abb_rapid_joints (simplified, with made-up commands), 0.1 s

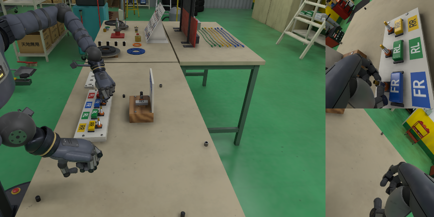R joints 94 107 -98 126 82 -47 6, 399 -420 124, 6 1 -100, 96 26 6, 15, tips 17 26 106, 17 68 108, 7 44 74, -10 40 66, -21 39 59. L joints 100 46 -123 113 92 -24 -8, 468 93 41, 2 -5 -100, -35 93 -5, 3, tips 18 -33 106, 19 -58 108, 7 -45 63, -10 -43 56, -22 -42 51. Torso joints 654. Base. Camera 475 -926 621, 22 82 -52, 97 -24 3
T_ROB_R: MoveAbsJ [94.4,107.3,-98.0,126.4,82.4,-47.4,6.1], v10, fine, tool0;
T_ROB_R: g_MoveTo 14.7;
T_ROB_R: Set_thumb [17.2,25.9,106.2];
T_ROB_R: Set_index [17.5,67.6,107.7];
T_ROB_R: Set_middle [6.6,43.6,73.8];
T_ROB_R: Set_ring [-9.8,40.1,65.9];
T_ROB_R: Set_little [-21.2,38.7,59.2];
T_ROB_L: MoveAbsJ [100.3,46.4,-122.7,113.3,92.1,-24.1,-7.9], v10, fine, tool0;
T_ROB_L: g_MoveTo 2.9;
T_ROB_L: Set_thumb [17.6,-33.4,106.3];
T_ROB_L: Set_index [18.6,-58.0,108.3];
T_ROB_L: Set_middle [6.6,-44.6,62.8];
T_ROB_L: Set_ring [-10.4,-43.2,56.0];
T_ROB_L: Set_little [-22.1,-41.7,50.7];
Set_torso [654.2];
Set_base [0.0,0.0,0.0];

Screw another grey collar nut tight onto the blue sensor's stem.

T_ROB_R: MoveAbsJ [94.2,107.2,-97.9,126.3,82.4,-47.2,6.1], v10, fine, tool0;
T_ROB_R: g_MoveTo 14.3;
T_ROB_R: Set_thumb [17.2,25.2,107.0];
T_ROB_R: Set_index [17.5,67.5,107.6];
T_ROB_R: Set_middle [6.6,43.3,73.4];
T_ROB_R: Set_ring [-9.9,40.2,65.8];
T_ROB_R: Set_little [-21.0,38.7,59.2];
T_ROB_L: MoveAbsJ [90.6,47.2,-109.8,107.0,109.2,-36.1,-38.2], v600, fine, tool0;
T_ROB_L: g_MoveTo 0.0;
T_ROB_L: Set_thumb [17.7,-41.3,102.4];
T_ROB_L: Set_index [20.3,-48.1,103.0];
T_ROB_L: Set_middle [6.6,-44.7,62.7];
T_ROB_L: Set_ring [-10.8,-42.7,55.6];
T_ROB_L: Set_little [-21.7,-41.7,50.7];
Set_base [-0.2,0.0,0.0];
